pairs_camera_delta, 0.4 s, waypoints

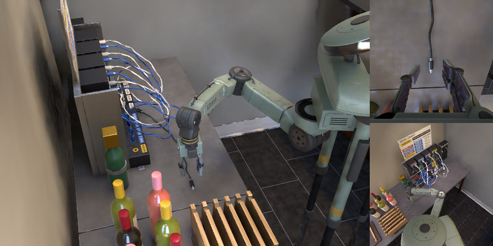R 24 180 1497, 4 81 59, 98 -16 14, 52. Base. Camera 1924, -3 -78 -62

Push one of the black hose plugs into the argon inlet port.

position x=+0 y=+5 z=+6 rotation rx=+0.0 ry=+0.0 rz=+0.4 | base forward=+0 left=+0 turn_left=+0.0
